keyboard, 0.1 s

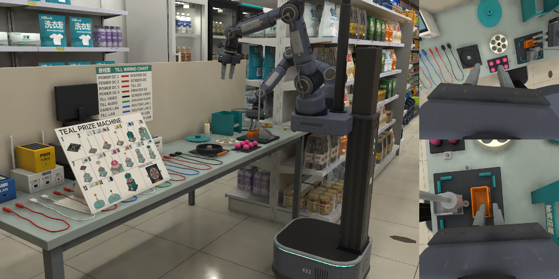R 255 465 2350, -28 87 -40, -83 0 56, 16. L 90 135 2079, -12 98 17, 81 0 58, 41. Base. Camera 518, 0 22 98, 100 -1 0

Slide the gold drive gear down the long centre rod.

R> d4 r13 w6
